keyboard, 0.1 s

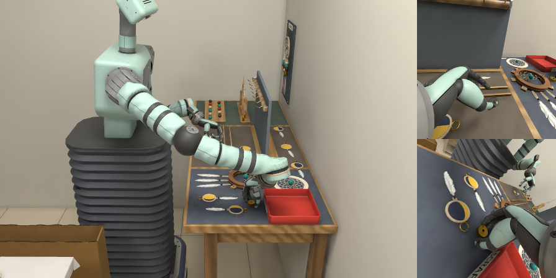R 153 785 1158, 0 100 0, -50 0 87, 30, tips 12 18 104, 20 61 105, 5 60 105. L 31 723 1524, 18 67 -72, -97 0 -24, 15, tips 13 -20 104, 13 -58 105, 5 -36 62. Base. Camera 798, 0 42 91, 100 0 0

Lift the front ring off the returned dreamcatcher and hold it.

R> z3
